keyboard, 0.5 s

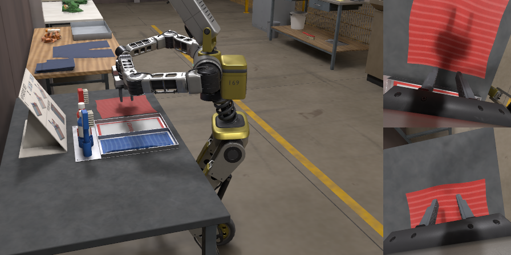R -381 745 2259, -11 94 31, 94 -1 34, 43. L -329 742 2040, -6 98 20, 95 0 30, 43. Base. Camera 1680, 0 40 91, 100 0 0

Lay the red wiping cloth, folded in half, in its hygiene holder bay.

R> a11 f2 w13 e2 L> d4 f5 w18
